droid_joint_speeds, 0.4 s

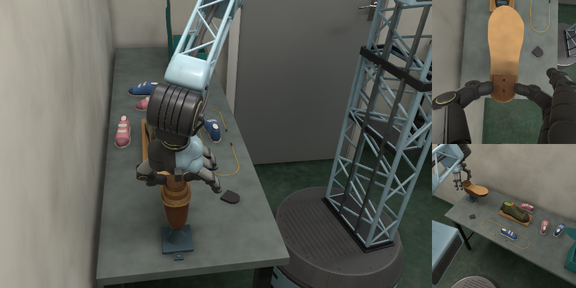R joints -10 97 60 47 96 -87 65, 795 322 208, -8 -41 -91, -99 15 2, 37, tips 0 -32 158, 30 95 176, 0 29 160, -30 95 176. Torso joints 871. Camera 965 1057 818, -28 -78 -56, -95 32 4

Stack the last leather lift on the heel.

[-0.01, 0.01, 0.00, -0.01, 0.00, 0.01, 0.00, 0.74, 0.000, -0.022, 0.008, 0.000, 0.000, 0.000, 0.000, 0.034, 0.015, 0.000, 0.000, 0.000, 0.000]
